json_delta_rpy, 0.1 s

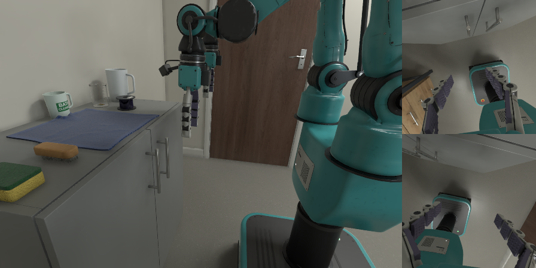R 476 -145 878, 0 0 -100, 0 -100 0, 116. L 477 169 849, 2 0 -100, 0 -100 0, 77. Camera 354 693 1044, 16 -91 -37, -98 -19 3

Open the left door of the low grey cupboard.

{"left": {"position": {"x": 17.5, "y": -4.3, "z": -12.9}, "rotation": {"roll": 0.2, "pitch": -0.8, "yaw": 0.0}, "grip": 0.51}}
